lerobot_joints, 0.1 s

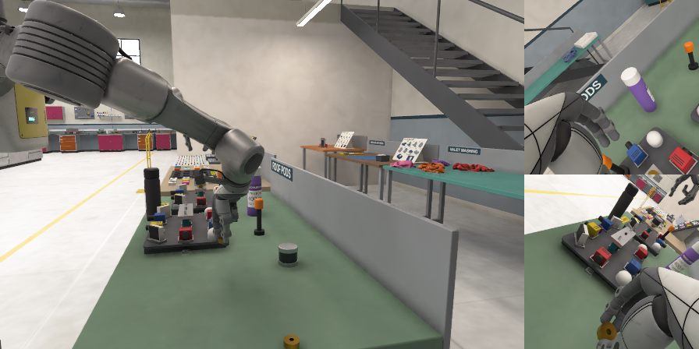R joints 56 67 -73 103 110 -49 -59, 564 -259 86, 0 -1 -100, -4 100 -1, 17, tips 16 32 134, 26 66 135, 6 65 135, -11 46 60. L joints 50 93 -61 124 67 -42 36, 586 390 259, 0 0 -100, -94 35 1, 45, tips 14 -20 134, 26 -81 136, 7 -82 136, -11 -43 71. Torso joints 762. Base. Camera 422 -1014 349, 30 94 -15, 95 -30 -1
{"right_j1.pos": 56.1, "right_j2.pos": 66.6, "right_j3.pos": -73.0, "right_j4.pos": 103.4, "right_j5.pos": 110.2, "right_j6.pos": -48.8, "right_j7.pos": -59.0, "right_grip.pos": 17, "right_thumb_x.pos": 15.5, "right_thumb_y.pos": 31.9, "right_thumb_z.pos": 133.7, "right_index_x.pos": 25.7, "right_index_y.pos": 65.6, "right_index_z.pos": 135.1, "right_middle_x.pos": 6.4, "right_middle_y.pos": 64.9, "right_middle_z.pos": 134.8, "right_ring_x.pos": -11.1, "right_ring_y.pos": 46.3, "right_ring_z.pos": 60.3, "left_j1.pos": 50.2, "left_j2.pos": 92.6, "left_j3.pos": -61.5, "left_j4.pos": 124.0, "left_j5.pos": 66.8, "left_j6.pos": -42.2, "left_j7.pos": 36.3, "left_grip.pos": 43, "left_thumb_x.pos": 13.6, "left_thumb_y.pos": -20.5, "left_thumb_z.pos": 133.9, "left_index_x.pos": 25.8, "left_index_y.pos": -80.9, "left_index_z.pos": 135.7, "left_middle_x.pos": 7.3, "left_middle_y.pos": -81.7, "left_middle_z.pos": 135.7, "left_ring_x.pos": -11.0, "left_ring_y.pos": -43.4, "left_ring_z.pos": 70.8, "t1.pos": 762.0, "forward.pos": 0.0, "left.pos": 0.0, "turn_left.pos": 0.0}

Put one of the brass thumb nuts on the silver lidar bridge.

{"right_j1.pos": 59.4, "right_j2.pos": 62.7, "right_j3.pos": -74.8, "right_j4.pos": 106.0, "right_j5.pos": 108.7, "right_j6.pos": -49.3, "right_j7.pos": -57.2, "right_grip.pos": 2, "right_thumb_x.pos": 15.5, "right_thumb_y.pos": 47.9, "right_thumb_z.pos": 128.8, "right_index_x.pos": 23.6, "right_index_y.pos": 56.4, "right_index_z.pos": 132.2, "right_middle_x.pos": 5.9, "right_middle_y.pos": 57.8, "right_middle_z.pos": 131.5, "right_ring_x.pos": -11.1, "right_ring_y.pos": 45.4, "right_ring_z.pos": 60.8, "left_j1.pos": 50.0, "left_j2.pos": 92.5, "left_j3.pos": -61.6, "left_j4.pos": 124.0, "left_j5.pos": 66.6, "left_j6.pos": -42.0, "left_j7.pos": 36.4, "left_grip.pos": 43, "left_thumb_x.pos": 13.0, "left_thumb_y.pos": -19.7, "left_thumb_z.pos": 134.6, "left_index_x.pos": 25.8, "left_index_y.pos": -81.6, "left_index_z.pos": 135.6, "left_middle_x.pos": 7.7, "left_middle_y.pos": -81.8, "left_middle_z.pos": 135.0, "left_ring_x.pos": -11.0, "left_ring_y.pos": -44.0, "left_ring_z.pos": 70.2, "t1.pos": 763.8, "forward.pos": 0.0, "left.pos": -0.1, "turn_left.pos": 0.0}
